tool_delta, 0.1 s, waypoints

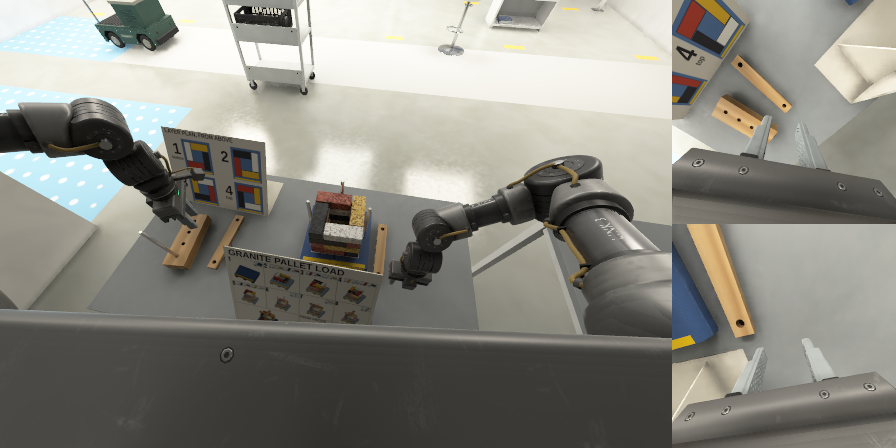R 212 721 215, 0 100 0, 98 0 -19, 50. L -405 532 340, 0 100 0, 31 0 -95, 34. Base. Camera 798, 0 86 52, 100 0 0

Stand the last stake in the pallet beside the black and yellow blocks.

R500500500 L398478508500500489500 B500500500
